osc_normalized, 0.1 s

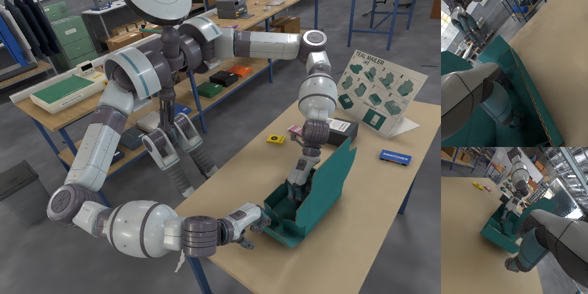R 685 -278 934, 16 30 -94, 7 95 31, 41, tips 21 16 153, 21 100 155, 9 54 93. L 670 9 823, 17 0 -98, 1 100 0, 52, tips 20 -8 153, 21 -107 154, 9 -55 93. Base. Camera 1049 -662 1673, -61 52 -60, 73 67 -17

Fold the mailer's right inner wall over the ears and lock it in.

[-0.004, -0.074, -0.032, 0.069, 0.017, 0.020, 0.27, 0.000, 0.000, 0.000, 0.000, 0.000, 0.000, 0.000, 0.000, 0.000, 0.000, 0.000, 0.000, 0.000, 0.000, 0.000, 0.39, -0.002, -0.008, -0.001, -0.001, 0.006, 0.001, 0.000, 0.000, 0.000, 0.000, 0.000, 0.000]
